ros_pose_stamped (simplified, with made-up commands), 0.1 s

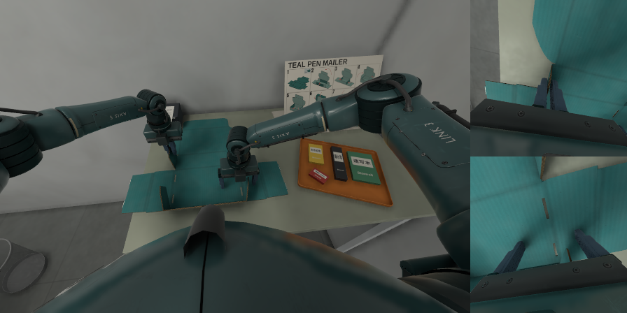R 431 -60 15, 0 0 -100, 1 -100 0, 100. L 571 172 57, 0 0 -100, 1 -100 0, 8. Base. Head -7 50. Camera 103 -9 550, 64 -8 -76, -12 -99 0
right_pose: {position: {x: 0.4309, y: -0.0595, z: 0.0147}, orientation: {x: -1.000, y: -0.004, z: 0.000, w: 0.000}}
right_gripper: {position: 0.0996}
left_pose: {position: {x: 0.5706, y: 0.1719, z: 0.0572}, orientation: {x: 1.000, y: 0.003, z: -0.002, w: 0.002}}
left_gripper: {position: 0.0078}
base: {forward: 0.0000, left: 0.0000, turn_left: 0.000}
head: {pan: -0.120, tilt: 0.869}

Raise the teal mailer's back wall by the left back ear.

right_pose: {position: {x: 0.4309, y: -0.0603, z: 0.0008}, orientation: {x: -1.000, y: -0.004, z: 0.002, w: -0.003}}
right_gripper: {position: 0.1005}
left_pose: {position: {x: 0.5726, y: 0.1717, z: 0.0562}, orientation: {x: 1.000, y: 0.003, z: -0.002, w: 0.002}}
left_gripper: {position: 0.0048}
